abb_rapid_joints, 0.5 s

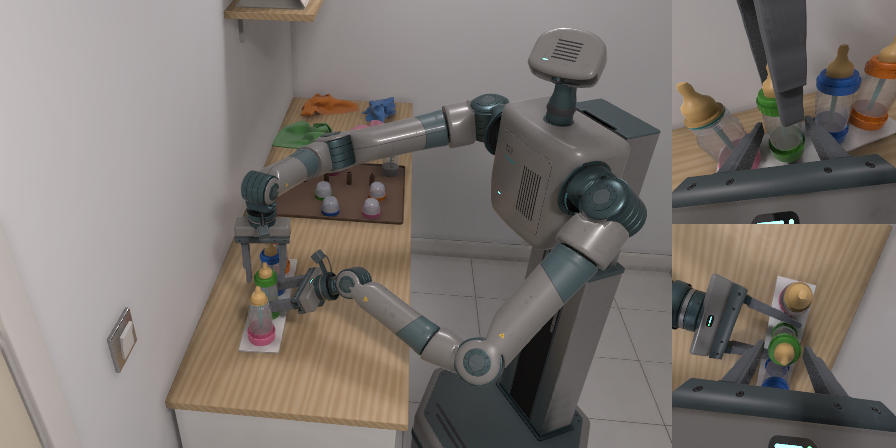R joints 78 17 -67 66 -110 102 154, 747 -130 128, 0 0 -100, 94 -35 1, 72. L joints 44 10 -59 90 14 -44 31, 752 -132 58, 72 -56 -42, -62 -79 -1, 76. Torso joints 742. Base. Camera 1009 1047 1111, -29 -77 -57, -94 35 1
T_ROB_R: MoveAbsJ [77.6,17.2,-67.2,65.9,-109.5,101.9,154.3], vmax, fine, tool0;
T_ROB_R: g_MoveTo 72.0;
T_ROB_L: MoveAbsJ [43.7,10.3,-58.5,89.7,13.6,-44.5,30.6], vmax, fine, tool0;
T_ROB_L: g_MoveTo 76.0;
Set_torso [742.2];
Set_base [0.0,0.0,0.0];

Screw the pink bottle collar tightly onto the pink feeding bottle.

T_ROB_R: MoveAbsJ [80.8,17.6,-66.2,66.5,-107.4,105.2,153.0], vmax, fine, tool0;
T_ROB_L: MoveAbsJ [43.1,10.8,-58.3,90.8,13.1,-44.9,30.8], vmax, fine, tool0;
Set_base [0.1,-0.2,0.0];
